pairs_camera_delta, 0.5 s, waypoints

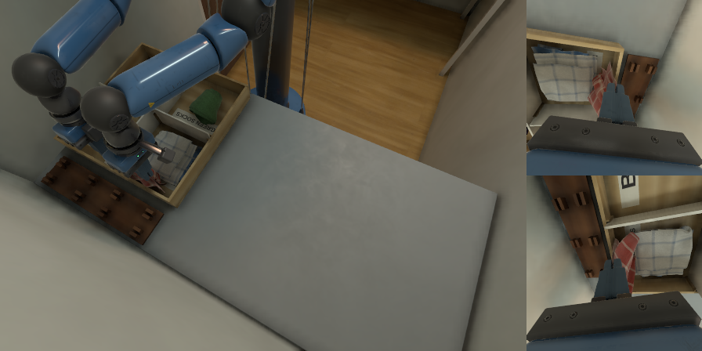R -393 -59 661, 4 54 84, 48 -75 46, 2. L -286 -6 635, -12 47 88, -48 75 -46, 2. Base. Camera 731, -4 -37 -93

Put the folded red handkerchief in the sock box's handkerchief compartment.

R: position x=+61 y=-66 z=+98 rotation rx=+9.7 ry=+5.0 rz=-2.3 grip=-2 | L: position x=+61 y=-66 z=+98 rotation rx=+10.0 ry=+4.8 rz=-2.5 grip=+3 | base forward=+0 left=+0 turn_left=+0.0
